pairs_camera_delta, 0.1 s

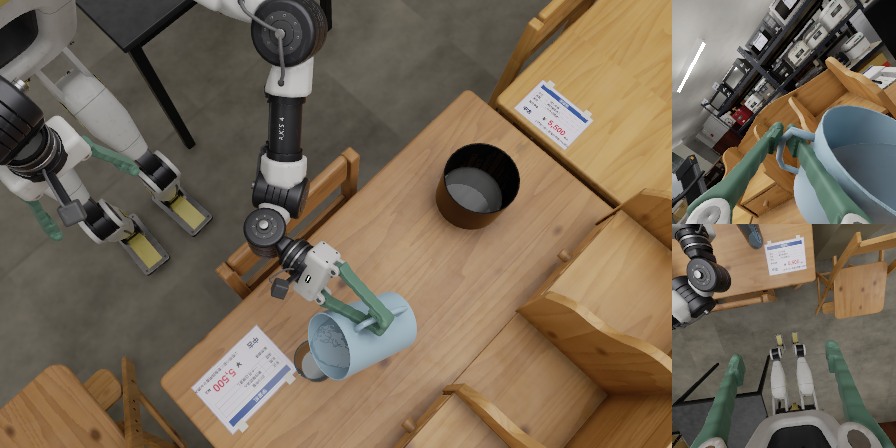R -353 -38 827, 0 29 96, -71 68 -20, 124. L 76 162 943, 79 58 -21, -33 68 66, 3. Camera 1278, -1 -29 -96

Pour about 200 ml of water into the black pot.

R: position x=-1 y=-1 z=+0 | L: position x=-3 y=+0 z=-4 rotation rx=+0.5 ry=+1.1 rz=-0.4 grip=-3
